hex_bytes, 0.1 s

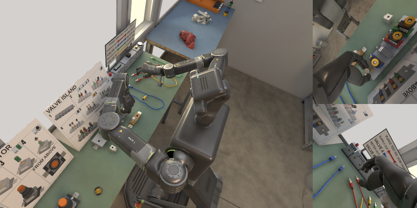R 63 957 950, -32 88 36, -90 -39 16, 29, tips 14 25 124, 24 68 126, 6 68 125, -10 40 66, -21 39 59. L -39 1000 690, -25 94 23, -69 -34 64, 21, tips 17 -28 124, 24 -64 124, 7 -66 125, -10 -43 56, -22 -42 51. Base. Camera 1065, 14 79 59, 99 -17 0

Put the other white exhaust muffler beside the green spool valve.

800800800800800800B3A8008008008008008008008008008008008008008008007FA8007FF8018CF5D1C67800800800800800800800800800800800800800800800800800800
